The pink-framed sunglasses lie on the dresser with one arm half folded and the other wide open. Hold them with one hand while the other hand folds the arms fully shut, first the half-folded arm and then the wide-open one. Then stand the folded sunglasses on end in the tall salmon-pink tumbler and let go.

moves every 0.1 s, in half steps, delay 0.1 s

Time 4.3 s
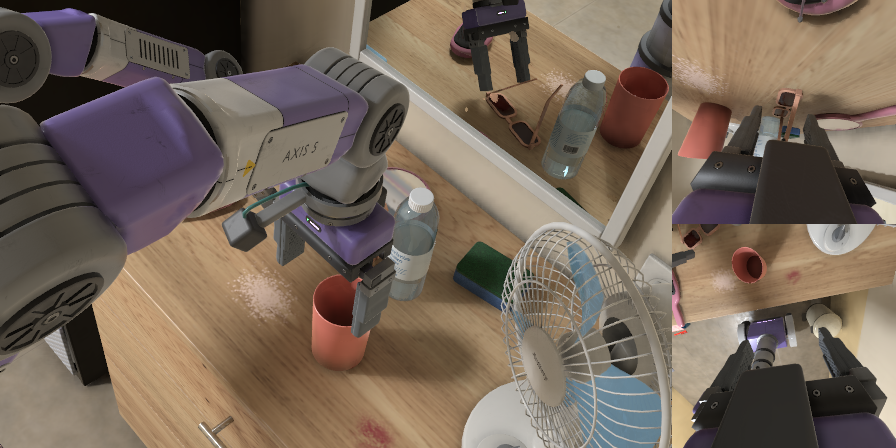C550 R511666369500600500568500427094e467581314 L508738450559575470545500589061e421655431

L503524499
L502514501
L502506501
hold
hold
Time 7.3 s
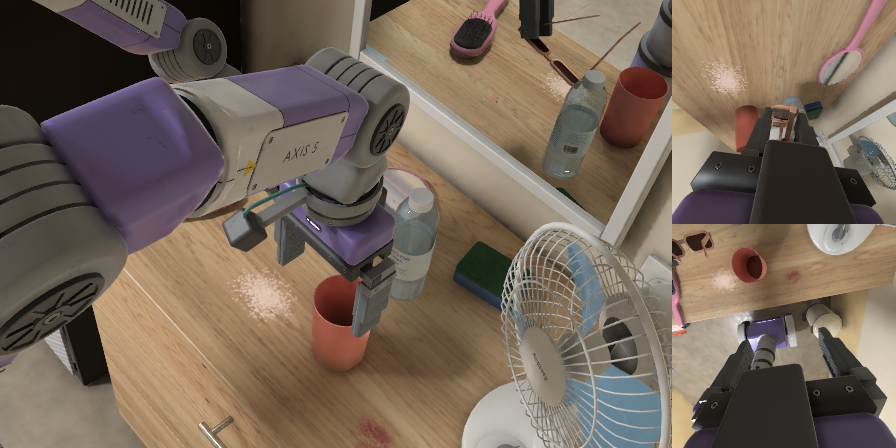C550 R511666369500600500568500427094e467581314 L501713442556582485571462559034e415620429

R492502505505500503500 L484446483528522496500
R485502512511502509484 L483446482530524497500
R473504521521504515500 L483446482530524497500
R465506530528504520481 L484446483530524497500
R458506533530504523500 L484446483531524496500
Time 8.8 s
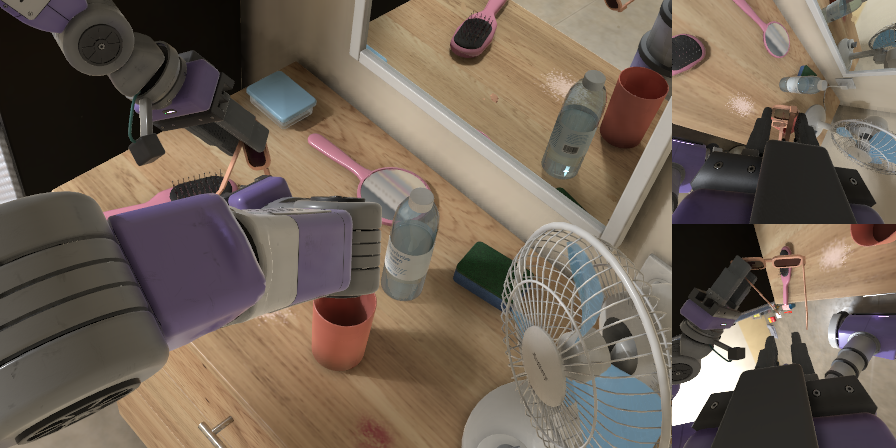C550 R484669389457565562539576448016e473585306 L488679428565575514573443463034e398584407

R462500531532504524489 L484474481531524496500
R462500531530504523500 L485474482530524497500
R463500534526504518500 L485476482530522497500
R464500539518502513500 L485474482528522496500
R468500541509502508500 L485476482528522496500
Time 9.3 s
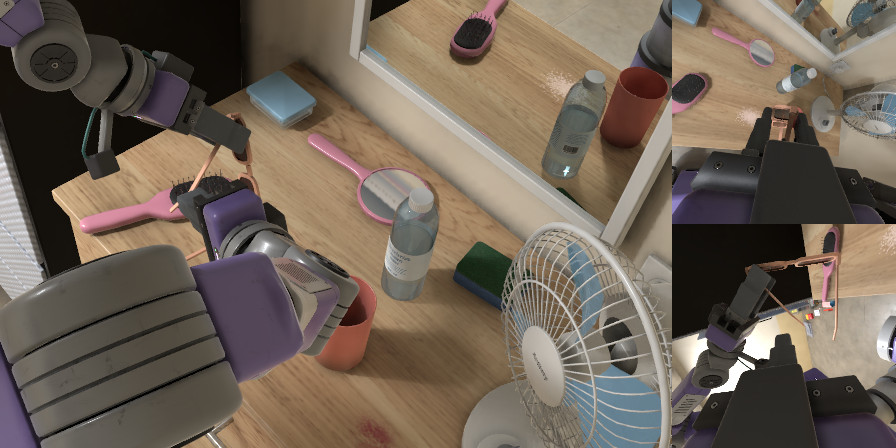C550 R474669398449537578521593469000e482592305 L484673423571567520560456434034e394579398

R475500536 L488482488523518498500
R483500527 L492488490515512498500
R492500514
R498500503 L499498497503502499500
hold
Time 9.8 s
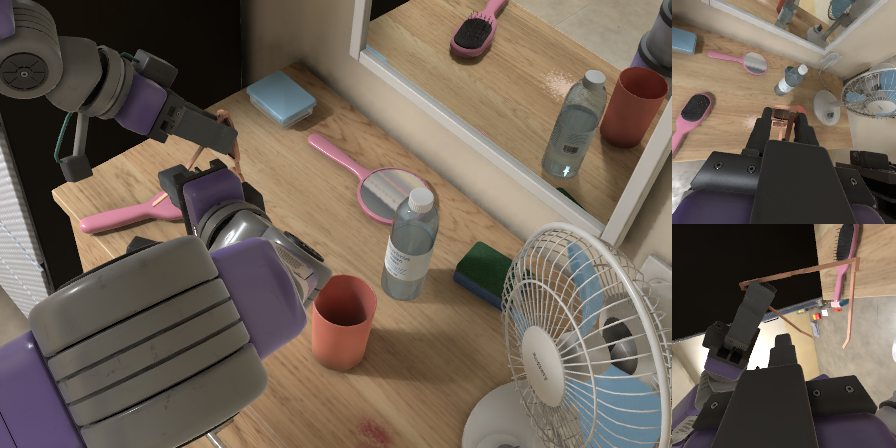C550 R470669405449534579518594471000e484595309 L482669421575563521551466421034e390576394

hold
R493502507
R487506518
R486512527
R489518529
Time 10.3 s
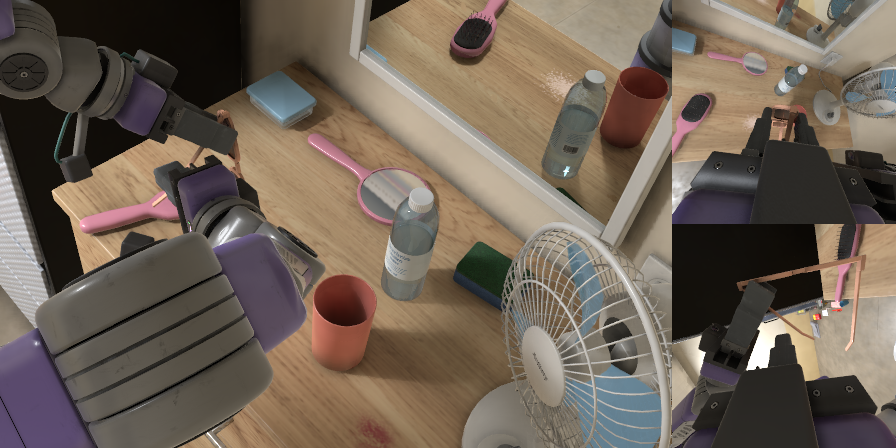C550 R468670407449534579518594471000e485596310 L482669420575563521551466421034e390576394

R505528522
R522534514
R534536509
R539532510
R539528512
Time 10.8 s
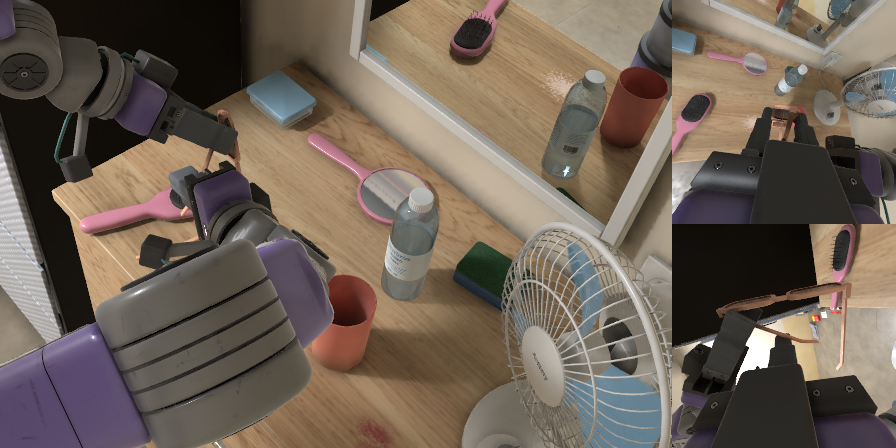C550 R472678412449534579518594471000e490603315 L482669420575563521551466421034e390576394

R538522514
R532514513
R523508512
R515504509
R510502504
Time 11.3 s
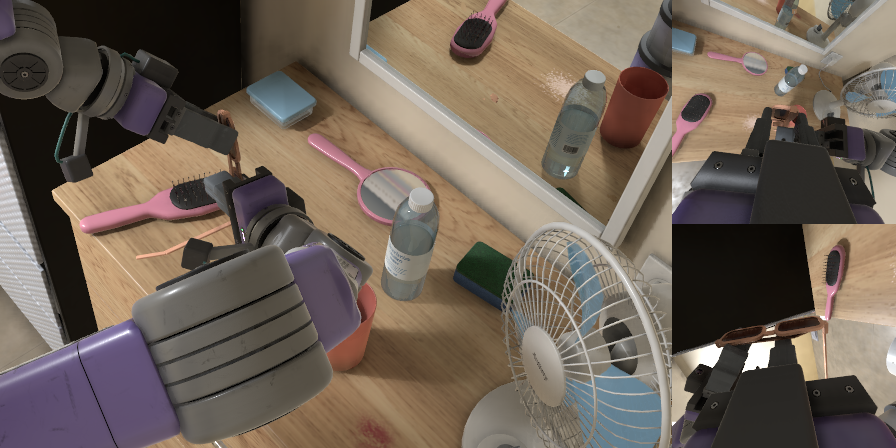C550 R480682416449534579518594471000e494609319 L482669421575563521551466421034e390576394

R501496491
R493492477
R487488459
R483494447
R488524448
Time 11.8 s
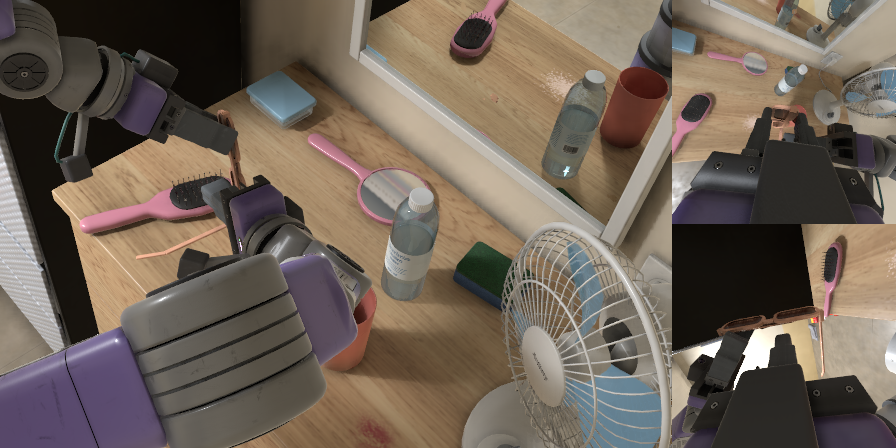C550 R479680410449534579518594471000e493607315 L482669421575563521551466421034e390576394

R497556456
R502574466
R500576474 L502500501
R490558496
R482534517
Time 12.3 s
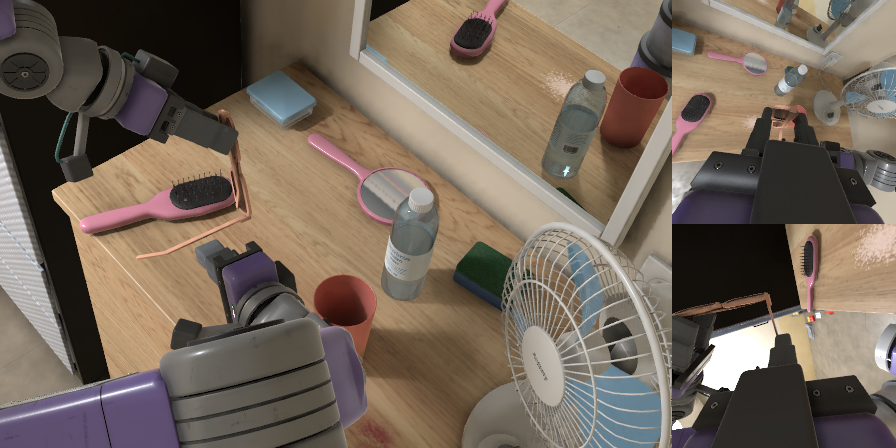C550 R478696400449534579518594471000e497614311 L482669421575563521551466421034e390576394

R479504527
R480480528
R484462523
R490454520
R501450522
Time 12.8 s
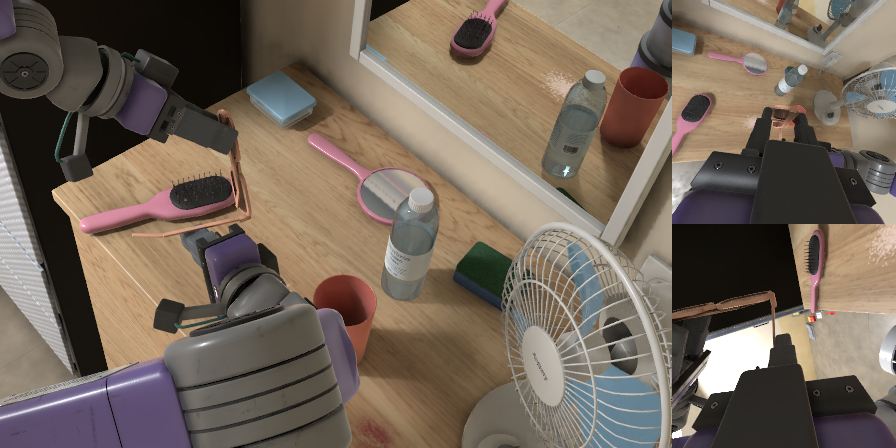C550 R473693406449534579518594471000e498615314 L482669421575563521551466421034e390576394

R509454524
R518460528
R523468528
R525478525
R523486519
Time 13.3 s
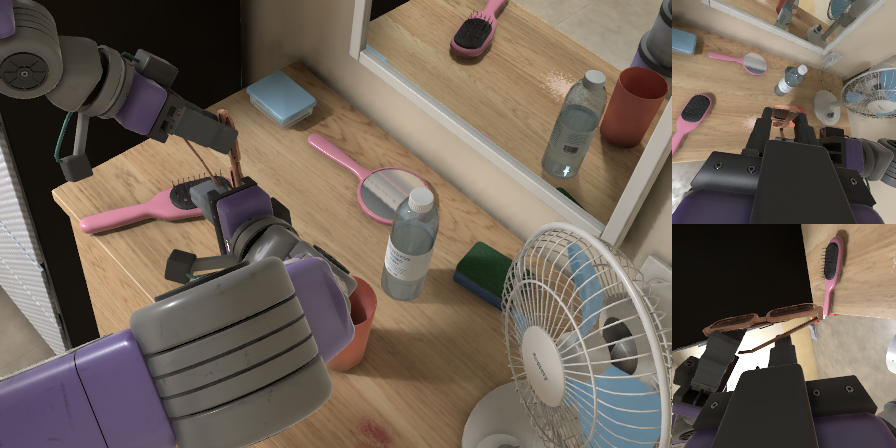C550 R477682413449534579519594471000e494608316 L482669421575563521551466421034e390576394

R518492513
R511496509
hold
hold
hold
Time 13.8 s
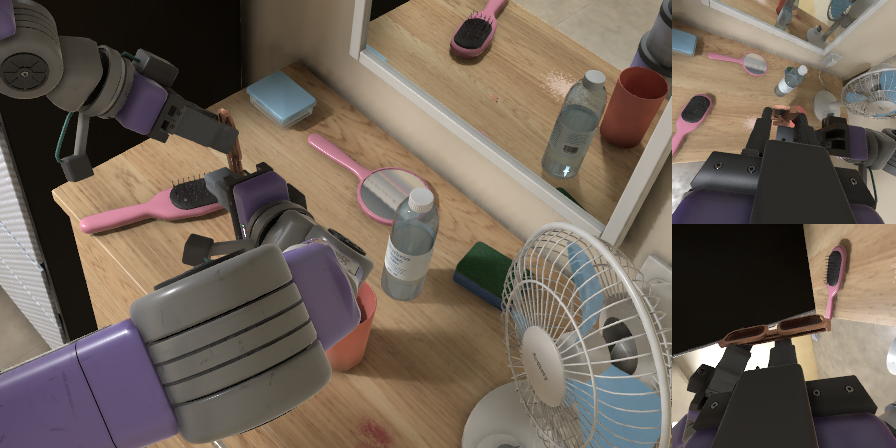C550 R480681416449534579518594471000e494608318 L482669421575563521551466421034e390576394

R499498490
R499494478 L501502498
R502488459 L513504494502504501500
R509484444 L530508486507510504500
R522484429 L551518475511516509500
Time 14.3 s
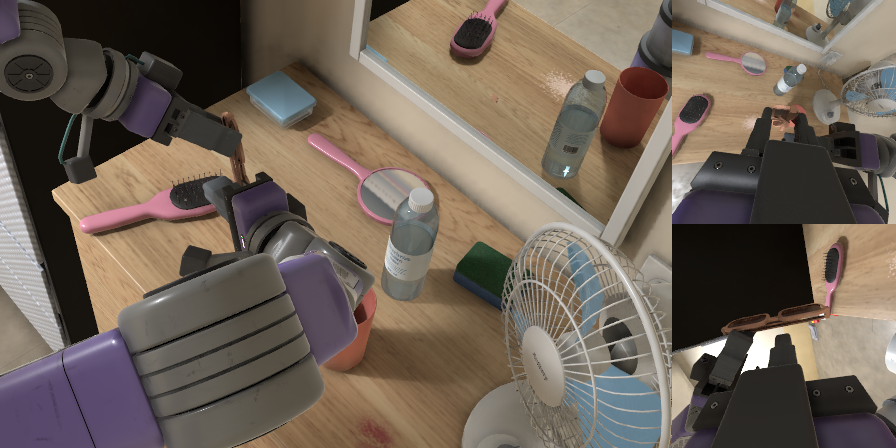C550 R481679408449534579519594471000e492605313 L485670419574564520549468419034e393577394

R534484422 L570524466514522511500
R541484417 L581528460516524512500
R543484419 L581528460516526512500
R543484419 L581526460516526512500
R543484419 L580526462516526512500
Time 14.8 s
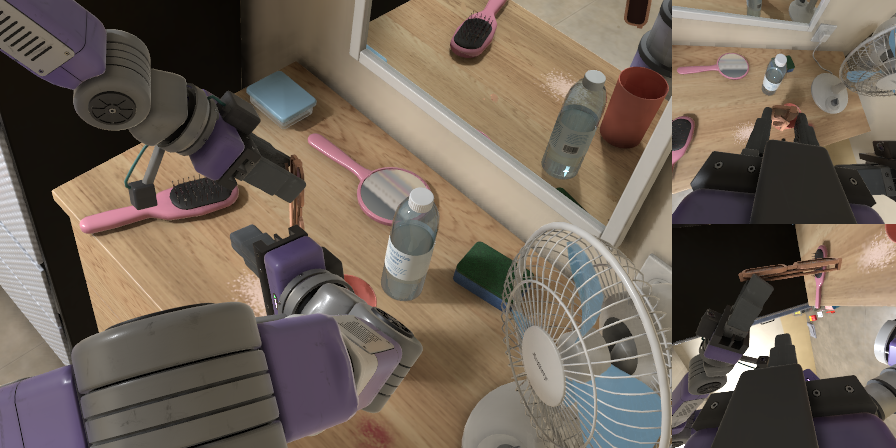C550 R492674387449534579519594471000e488599301 L505677410570570513532485406034e411585390

R545484420 L580526462518526513500
R542484425 L574526463517524510500
R532488440 L557520472512518507500
R520492460 L539512482509512505500
R509496482 L519506493503506502500
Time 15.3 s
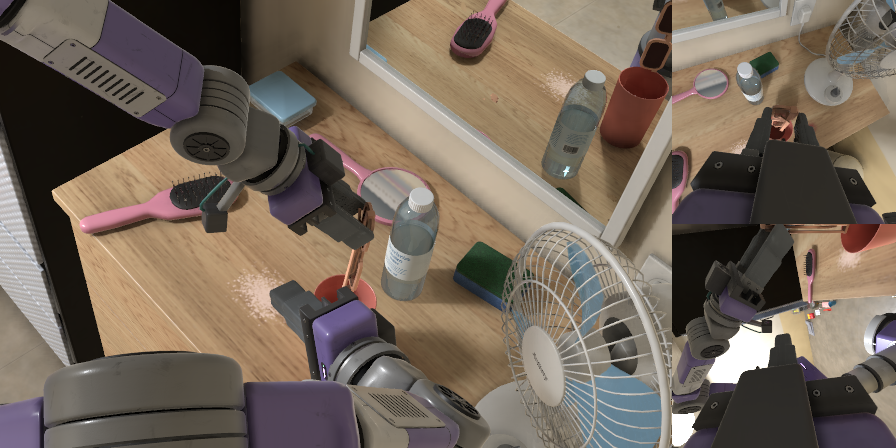C550 R501671369449534579518594471000e485598295 L522683402565575509514500401034e423595389

L507502497
R500500500
hold
hold
L500508500501500503500
L500522500500502504500
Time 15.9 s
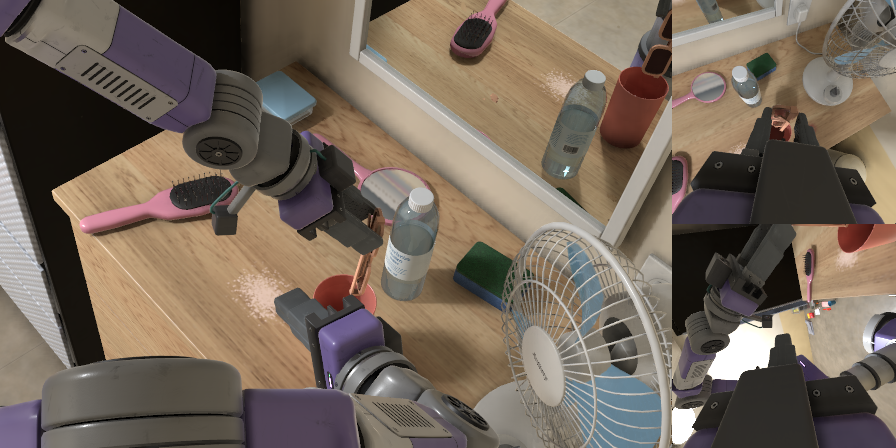C550 R502671369449534579518594471000e485598295 L523683401565575509514500401034e424596389

L500544500
L499560502
L497572501501500503500
L500574500
L500574500500500500500
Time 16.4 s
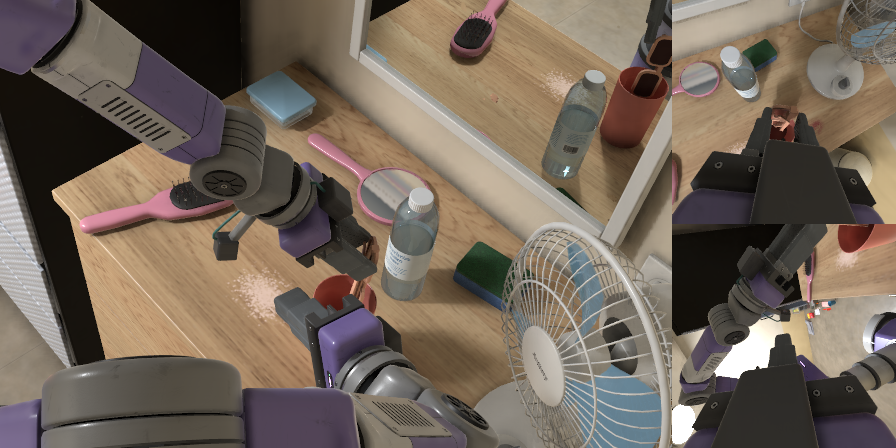C550 R501671369449534579518594471000e485598295 L523698401563577508512501401034e429602389

L500572500
L500558500
L500544500
L500532500
L499524502
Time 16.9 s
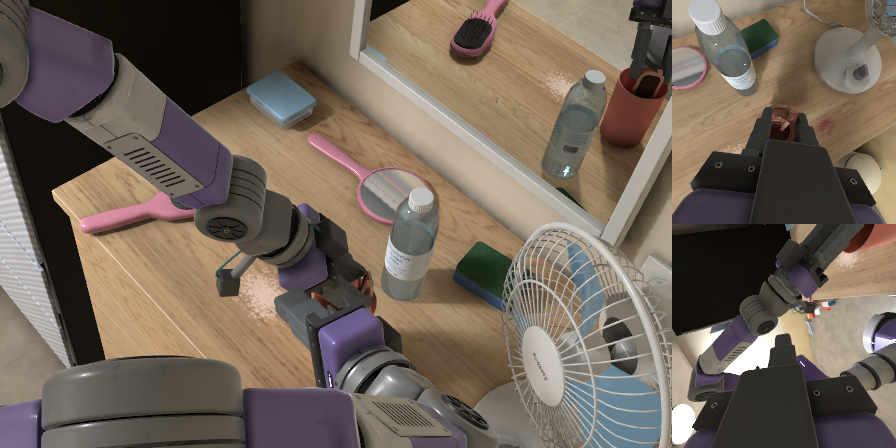C550 R502671369449534579518594471000e485598295 L523713401563577508512500401034e436612388

L499516502
L500510500500500500510
L500506500500500500504
hold
hold
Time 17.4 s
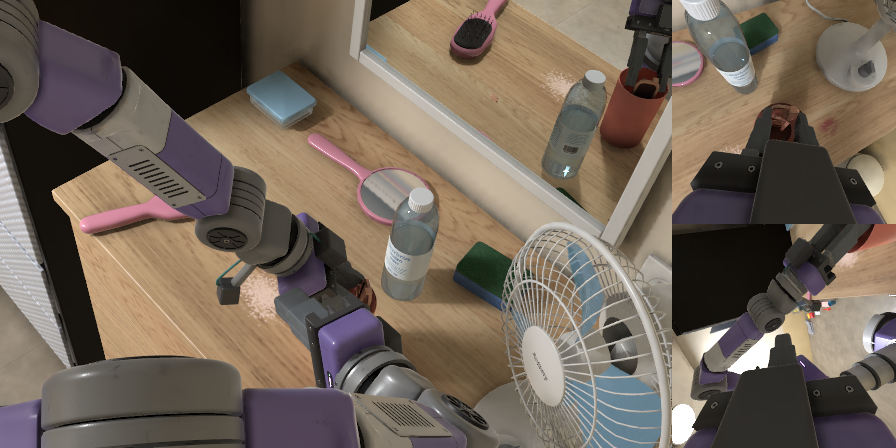C550 R502671369449534579518594471000e485598295 L523717401564577508513500401037e437615388

L498500499
hold
hold
hold
L498492499
L496484500
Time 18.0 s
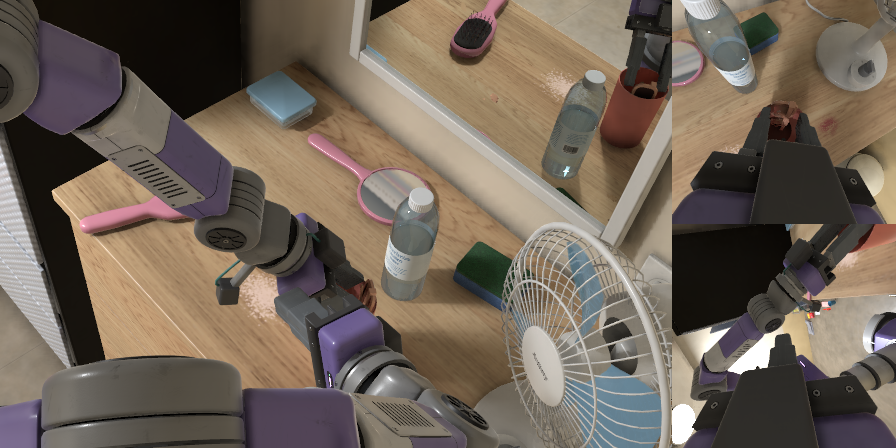C550 R502671369449534579518594471000e485598295 L523717401564577508513500401038e437615388

L491472499
L485460498500500500505
L472446497
L461436495500500500523
R500500500 L454430495
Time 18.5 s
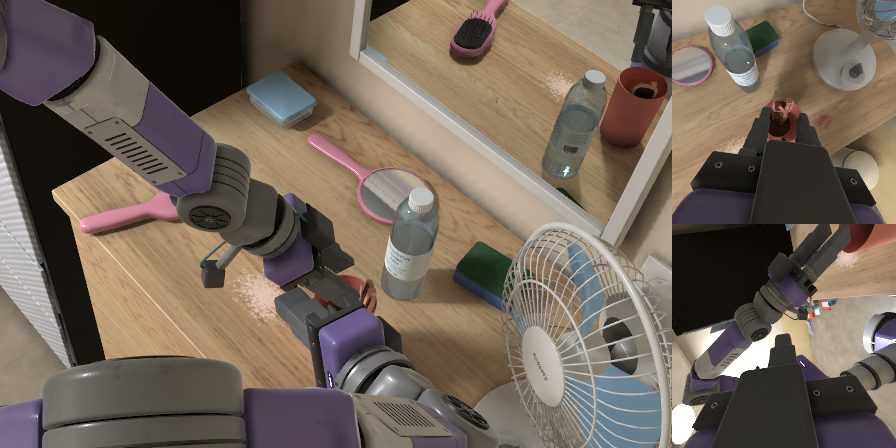C550 R502671369449534579518594471000e486598295 L517704401564577508513500401045e430603387

L452432494500500500525
L461446495
L474462496
L488482500
L496494500
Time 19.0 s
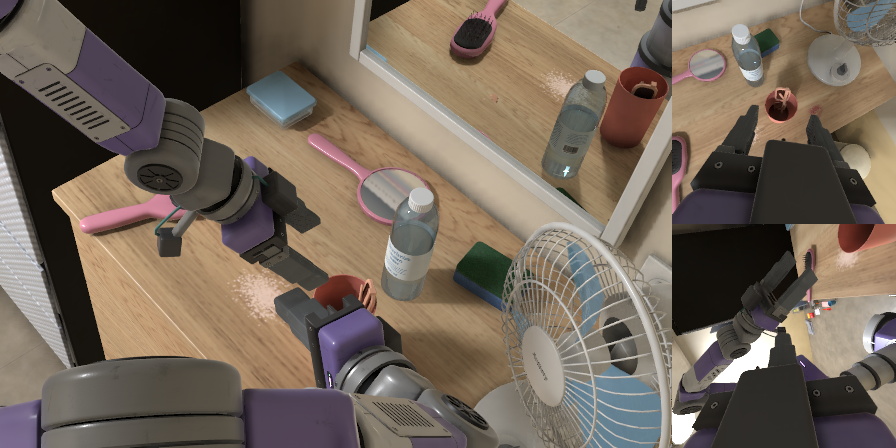C550 R502671369449534579518594471000e486598295 L508692399564576508513500401070e421592386

L500500500
hold
hold
hold
hold
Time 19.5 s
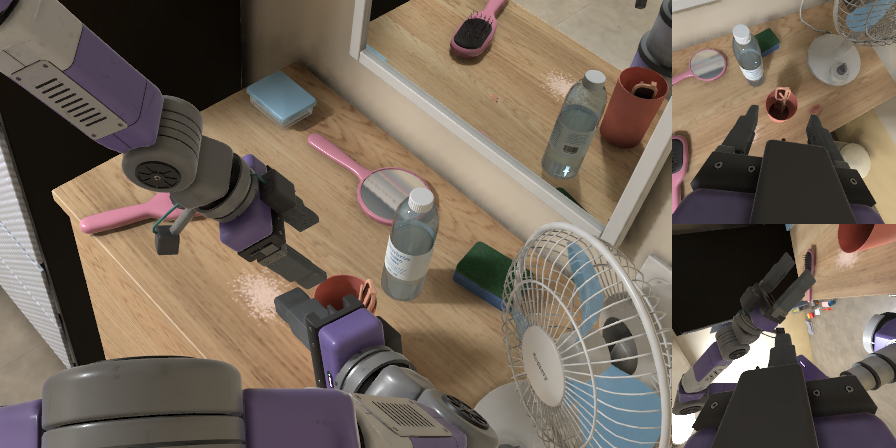C550 R502671369449534579518594471000e486598295 L508692399564577508513500401070e421592386

hold
hold
hold
hold
hold
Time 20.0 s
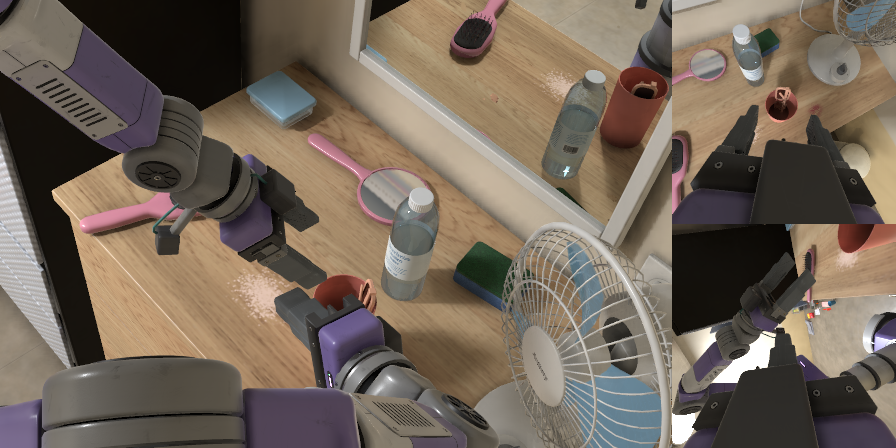C550 R502671369449534579518594471000e486598295 L508692399564577508513500401070e421592386

done
